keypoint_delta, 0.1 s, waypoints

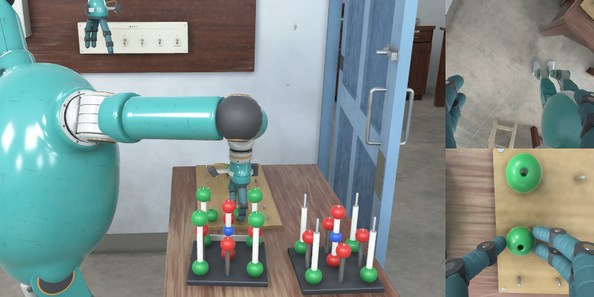R 48 630 1255, 0 100 0, -15 0 99, 30, tips 0 -24 145, 12 23 147, -12 23 147. L -396 268 1716, 0 100 0, 61 0 -79, 126, tips 0 75 145, 12 -74 147, -12 -74 147. Base. Camera 657, 0 34 94, 100 -1 0

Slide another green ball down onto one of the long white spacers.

R500507500498499517503499484t500508498i500494498m500494498 L500499500 B500500500
